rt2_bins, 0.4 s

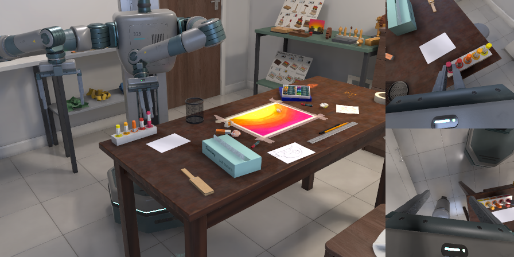R 484 -424 168, 0 0 -100, 0 100 0, 128. L 501 -98 73, 57 0 -82, 0 -100 0, 16. Base. Camera 1997 -348 686, -87 26 -41, 29 96 -2

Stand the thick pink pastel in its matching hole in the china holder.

0 128 128 128 128 128 128 0 128 128 120 128 128 128 236 128 128 128
